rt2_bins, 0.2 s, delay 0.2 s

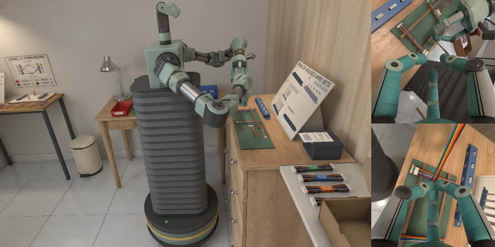R 421 -74 1035, 8 70 -71, 99 -12 0, 0, tips 0 -8 147, 8 5 147, -6 4 147. L 430 47 1134, -8 -70 -71, -8 -70 70, 26, tips 0 22 146, 18 -11 146, -18 -10 146. Base. Camera 228 -1411 1588, -9 89 -45, 99 5 -9

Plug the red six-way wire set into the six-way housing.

0 128 128 128 128 128 128 255 128 128 128 128 128 128 128 128 128 121 116 127 144 117 138 207 128 128 128 128 128 128 128 128 128 128 128 128
